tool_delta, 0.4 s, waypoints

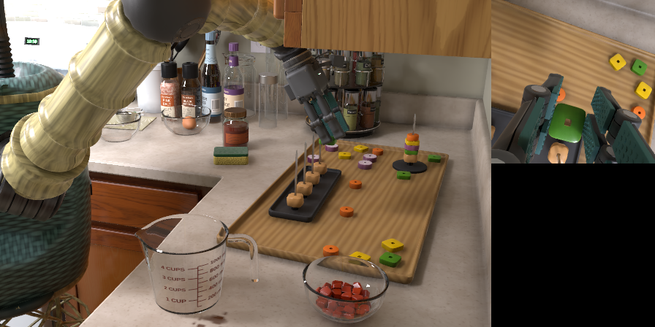R 183 371 1176, 47 86 -18, -36 0 -93, 32. Base. Camera 1490, 0 36 93, 100 0 0

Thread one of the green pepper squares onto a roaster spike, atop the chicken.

R439514482500500500498 B500500500
